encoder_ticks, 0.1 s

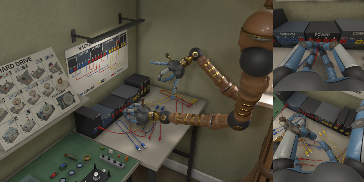R joints -24 1 26 128 22 -85 112, 663 -157 223, 66 35 -67, -9 -84 -53, 24, tips 0 -22 163, 144 0 160, 0 22 163, -145 0 159. L joints 90 -27 -82 80 -56 2 163, 795 57 54, 98 4 -19, 16 -71 69, 0, tips 0 11 177, 13 -1 178, -1 -8 178, -7 1 179. Torso joints 457. Base. Camera -9 1240 1011, 45 -74 -49, -85 -52 0
1775,2057,2347,3503,2297,1082,3320,24,0,-22,163,144,0,160,0,22,163,-145,0,159,3072,1741,1121,2963,1411,2069,3901,0,0,11,177,13,-1,178,-1,-8,178,-7,1,179,457,0,0,2048

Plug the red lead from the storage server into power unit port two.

1775,2059,2347,3500,2297,1082,3319,25,0,-22,163,147,0,157,0,22,162,-147,0,157,3099,1743,1095,2948,1469,2069,3844,0,0,-5,167,-12,0,162,0,17,160,20,0,160,457,0,0,2048
